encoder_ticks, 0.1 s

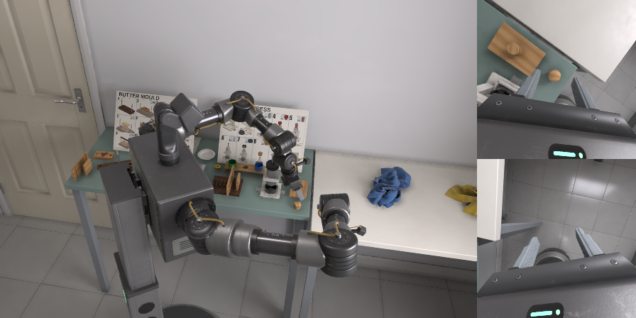R joints 106 48 -112 114 -72 -12 -16, 540 -343 153, 30 -6 -95, -17 -99 1, 72. L joints 95 11 -110 88 -61 -14 -27, 621 72 92, 36 -8 -93, -23 -97 0, 62. Torso joints 789. Base. Camera -226 -1092 1368, 34 71 -61, 91 -42 1
3253,2593,775,3345,1227,1914,1870,72,3127,2174,792,3044,1354,1887,1738,62,789,0,0,2048

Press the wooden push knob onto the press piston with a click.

3253,2593,775,3345,1227,1914,1870,72,3121,2173,789,3041,1360,1882,1733,62,789,0,0,2048
